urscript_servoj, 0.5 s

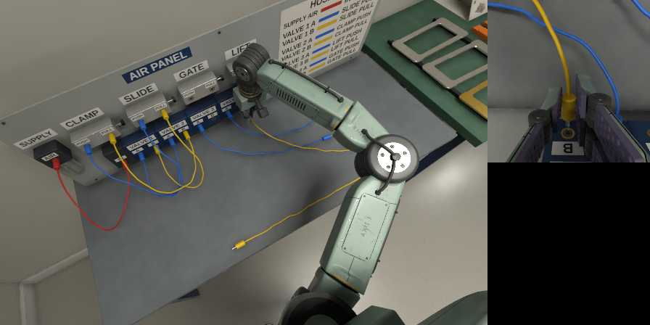R joints 63 106 -83 86 102 -89 24, 792 -169 99, 17 0 -99, -1 100 0, 13. Torso joints 600. Base. Camera 338 38 753, 42 -15 -89, -48 -88 -8
servoj([1.0959, 1.8556, -1.4493, 1.5016, 1.7763, -1.5501, 0.4268])
rq_move(228)
set_torso([0.600])
set_base([0.000, 0.000, 0.0000])

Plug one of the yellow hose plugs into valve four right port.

servoj([1.0670, 1.8520, -1.4564, 1.4614, 1.7673, -1.5529, 0.4275])
rq_move(255)
set_base([0.000, 0.000, 0.0001])
